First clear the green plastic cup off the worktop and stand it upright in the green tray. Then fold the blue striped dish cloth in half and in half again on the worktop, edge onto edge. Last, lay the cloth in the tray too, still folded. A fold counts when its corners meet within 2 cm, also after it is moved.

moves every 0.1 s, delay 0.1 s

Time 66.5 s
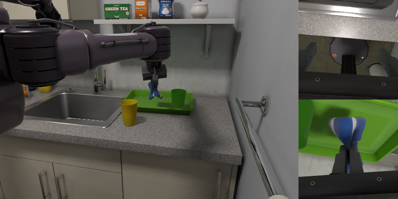C519 R502579519503584553400507495005e499515406 L401550475500600500597500478110e334469439

R496504512504513506500
R497502509503510504500
R498501503502506502500
R499499499501502501500
R499498498
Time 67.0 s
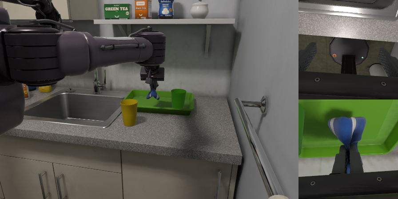C519 R502581523506582556401500510005e497518409 L401550475500600500597500478110e334469439

hold
hold
hold
hold
R498498498
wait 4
R498508497
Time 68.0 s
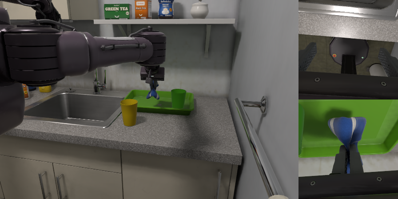C519 R502581523505582556401499510005e497517409 L401550474500600500597500478110e334469439

R498518496
R499525496
R499527496
R498524499
R498519503
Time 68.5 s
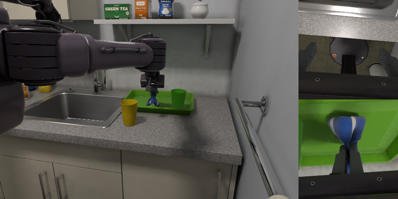C519 R502594522505582556401499510005e496524408 L401550474500600500597500478110e334469439

R499515505
R499513507
R499512506
R499511504
R499510502
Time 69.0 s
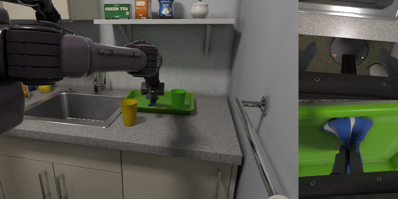C519 R502601526505582556401499510005e489527414 L400550475500600500597500478110e334469439

R499510501
R499509500
R499507500
R498504499
hold
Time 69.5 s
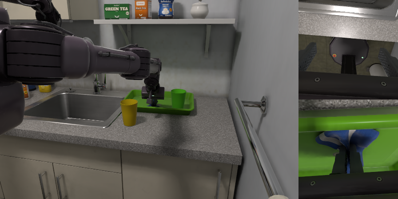C519 R502606528505582557401499510005e485530416 L400550474500600500597500478110e334469439

hold
hold
R497502497499500500513
R496502497499500500524
R495501497
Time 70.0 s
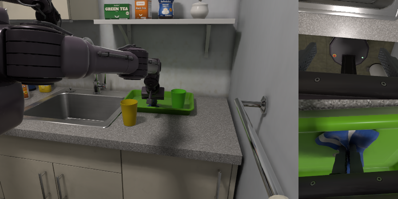C519 R502606528505582556401500510005e484530417 L401550474500600500597500478110e334469439

R494502497500500500535
R494502497
R493502497500500500540
R492502497499500500540
R492502497499500500540
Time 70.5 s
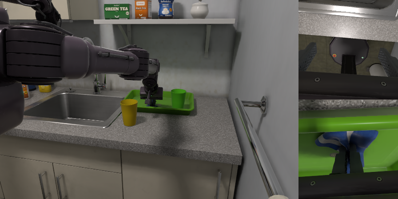C519 R500607528506583556401500510015e484530417 L401550474500600500597500478110e334469439

R493500498500500500535
R495500497
R496500497
R496499497
R497493496
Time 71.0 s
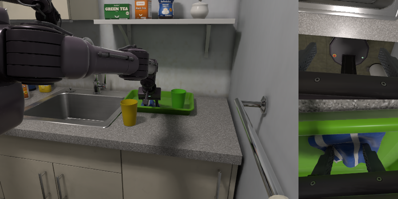C519 R498607528506582556401500510050e485530416 L401550474500600500597500478110e334469439

R498486496e502491501
R500479495
R500476494499500500540
R500476490496500501540
R497475487494500501536
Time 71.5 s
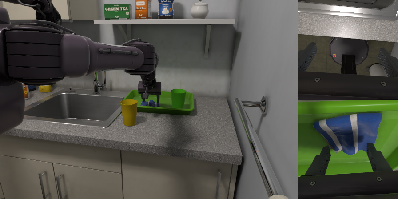C519 R498597526505584554401499510078e489524414 L401550474500600500597500478110e334469439

R495474481490500501500
R494473475486500501500
R494473473484500501500
R493475474484500501500
R493479478488500501500
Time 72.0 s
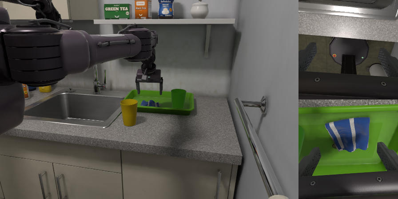C519 R496583515503595532401500510100e483513419 L401550474500600500597500478110e334469439

R494485483492500501500
R497493489
R498497494498500500500
R499500495
hold
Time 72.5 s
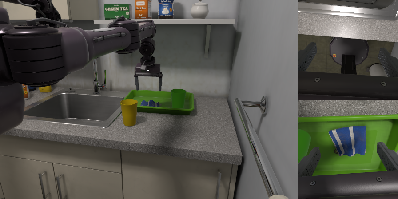C519 R495579512502597524401499510100e477510423 L401550474500600500597500478110e334469439

hold
hold
hold
hold
hold
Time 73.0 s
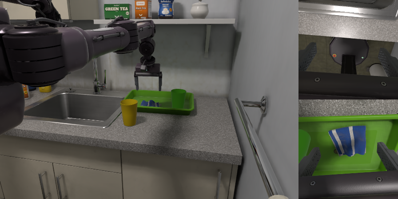C519 R495579512502597524401500510100e477510423 L401550474500600500597500478110e334469439

hold
hold
hold
hold
hold
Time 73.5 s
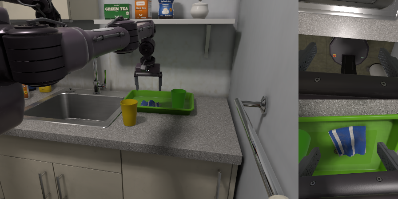C519 R495579512502597524401500510100e477510423 L401550475500600500597500478110e334469439

done
